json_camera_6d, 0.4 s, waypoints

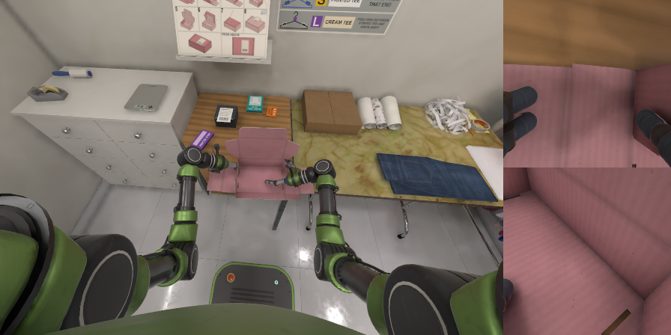R 120 17 914, -60 -22 77, 62 -74 27, 120, tips 0 -70 146, 12 67 147, -12 68 147. L -125 4 903, 15 19 97, 99 -3 -15, 79, tips 0 48 146, 12 -48 147, -12 -48 147. Base. Camera 1543, 0 -55 -84
{"right": {"position": [0.120, 0.017, 0.914], "rotation": [-0.511, -0.635, -0.579, 0.617, -0.740, 0.267], "gripper": 0.120, "thumb": [0.000, -0.070, 0.146], "index": [0.012, 0.067, 0.147], "middle": [-0.012, 0.068, 0.147]}, "left": {"position": [-0.125, 0.004, 0.903], "rotation": [-0.006, -0.981, 0.193, 0.989, -0.034, -0.146], "gripper": 0.079, "thumb": [0.000, 0.048, 0.146], "index": [0.012, -0.048, 0.147], "middle": [-0.012, -0.048, 0.147]}, "base": [0.000, 0.000, 0.000]}

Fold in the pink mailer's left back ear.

{"right": {"position": [0.119, 0.027, 0.922], "rotation": [-0.551, -0.609, -0.571, 0.601, -0.764, 0.234], "gripper": 0.104, "thumb": [0.000, -0.064, 0.147], "index": [0.012, 0.063, 0.148], "middle": [-0.012, 0.063, 0.148]}, "left": {"position": [-0.069, -0.011, 0.910], "rotation": [-0.004, -0.993, -0.115, 0.996, 0.006, -0.086], "gripper": 0.081, "thumb": [0.000, 0.049, 0.146], "index": [0.012, -0.048, 0.147], "middle": [-0.012, -0.049, 0.147]}, "base": [0.000, 0.000, 0.000]}
